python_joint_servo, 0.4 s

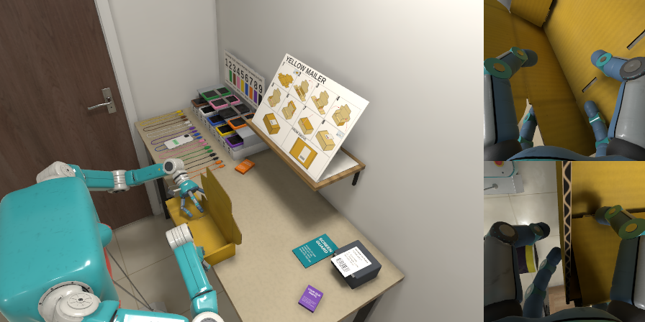R joints 65 45 -59 124 -112 99 -48, 387 -142 870, 18 1 -98, 70 -71 12, 40, tips 0 -29 121, 50 0 124, 0 24 120, -11 0 122. L joints 35 31 -20 100 -95 68 -151, 492 88 900, 16 -87 -47, -96 -2 -29, 76, tips 0 45 123, 45 0 123, 0 -45 123, -45 0 123. Torso joints 388. Base. Camera 242 -761 1900, 35 67 -65, 89 -46 0
right.servo_j([1.131, 0.779, -1.028, 2.172, -1.950, 1.732, -0.845])
right.gripper.move(0.040)
right.move_thumb(0.000, -0.029, 0.121)
right.move_index(0.050, 0.000, 0.124)
right.move_middle(0.000, 0.024, 0.120)
right.move_ring(-0.011, 0.000, 0.122)
left.servo_j([0.604, 0.540, -0.342, 1.745, -1.659, 1.189, -2.643])
left.gripper.move(0.076)
left.move_thumb(0.000, 0.045, 0.123)
left.move_index(0.045, 0.000, 0.123)
left.move_middle(0.000, -0.045, 0.123)
left.move_ring(-0.045, 0.000, 0.123)
torso.move(0.388)
base.move(0.000, 0.000, 0.000)

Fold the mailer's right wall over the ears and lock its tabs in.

right.servo_j([1.180, 0.769, -1.076, 2.145, -1.929, 1.738, -0.596])
right.gripper.move(0.015)
right.move_thumb(0.000, -0.017, 0.119)
right.move_index(0.029, 0.000, 0.121)
right.move_middle(0.000, 0.011, 0.116)
right.move_ring(0.010, 0.000, 0.112)
left.servo_j([0.591, 0.526, -0.344, 1.717, -1.643, 1.184, -2.679])
left.gripper.move(0.073)
left.move_middle(0.000, -0.042, 0.123)
left.move_ring(-0.065, 0.000, 0.121)
